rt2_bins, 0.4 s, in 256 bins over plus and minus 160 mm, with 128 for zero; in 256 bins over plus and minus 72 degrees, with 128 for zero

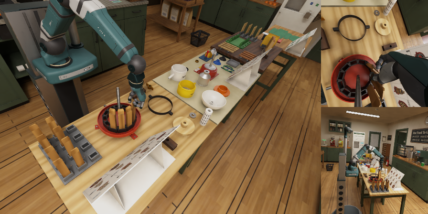R 536 108 990, -53 -29 -80, 70 39 -60, 0, tips 17 49 121, 23 61 91, 5 63 94. Base. Camera 989 -294 1585, -38 59 -71, 75 65 13

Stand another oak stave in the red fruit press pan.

0 120 118 190 128 127 112 255 128 128 128 128 128 128 128 128 128 128 128 128
